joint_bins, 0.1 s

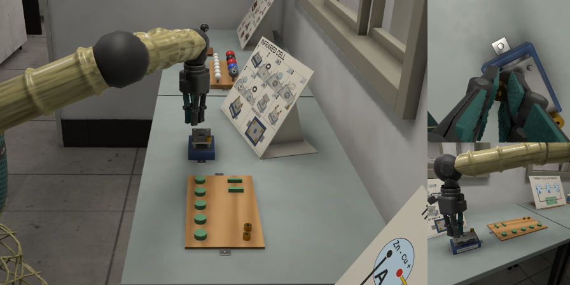R joints 114 4 73 84 -65 -77 -150, 712 229 98, 1 1 -100, 70 -72 0, 12. Torso joints 467. Camera 681 -1275 728, 6 90 -43, 100 -5 2

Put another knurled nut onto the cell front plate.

128 128 127 128 128 129 128 1 128
